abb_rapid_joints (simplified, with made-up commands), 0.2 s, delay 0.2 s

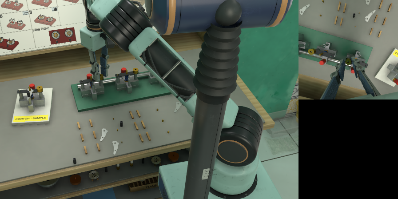R joints -55 50 -50 79 39 69 145, 552 248 104, -1 0 -100, -58 81 0, 25. Torso joints 300. Camera -565 379 979, 72 -20 -66, -24 -97 2
MoveAbsJ [-55.0,50.2,-50.2,79.5,39.2,68.8,145.3], v10, fine, tool0;
g_MoveTo 24.7;
Set_torso [299.9];

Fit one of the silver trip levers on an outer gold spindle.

MoveAbsJ [-55.2,49.4,-50.7,79.1,38.6,69.8,145.9], v60, fine, tool0;
g_MoveTo 33.8;
